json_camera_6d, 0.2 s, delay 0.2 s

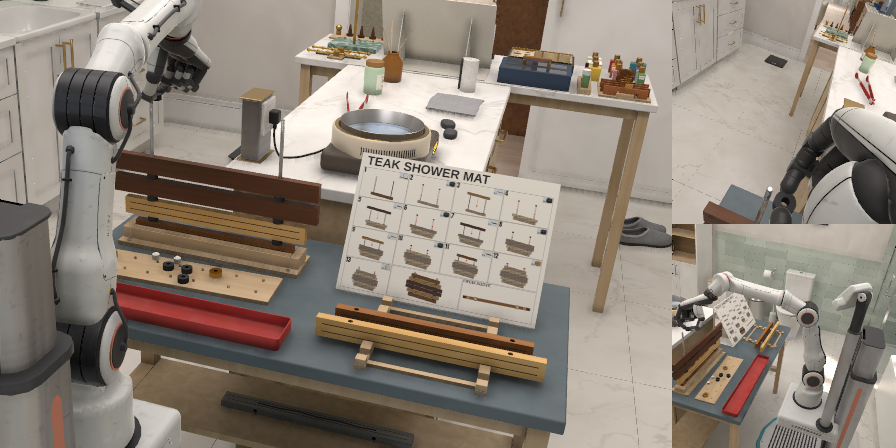R -384 -265 1774, -39 80 45, 26 -37 89, 7, tips 24 46 154, 26 84 156, 9 64 89, -14 61 79, -31 59 72. Base. Camera 856, 7 -91 -41
{"arm": {"position": [-0.384, -0.265, 1.774], "rotation": [-0.882, -0.466, 0.066, 0.263, -0.370, 0.891], "gripper": 0.007, "thumb": [0.024, 0.046, 0.154], "index": [0.026, 0.084, 0.156], "middle": [0.009, 0.064, 0.089], "ring": [-0.014, 0.061, 0.079], "little": [-0.031, 0.059, 0.072]}, "base": [0.000, 0.000, 0.000]}

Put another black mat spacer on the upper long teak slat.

{"arm": {"position": [-0.381, -0.270, 1.789], "rotation": [-0.882, -0.468, 0.061, 0.261, -0.376, 0.889], "gripper": 0.000, "thumb": [0.025, 0.051, 0.152], "index": [0.026, 0.079, 0.154], "middle": [0.009, 0.064, 0.089], "ring": [-0.015, 0.061, 0.079], "little": [-0.030, 0.059, 0.072]}, "base": [0.000, 0.000, 0.000]}
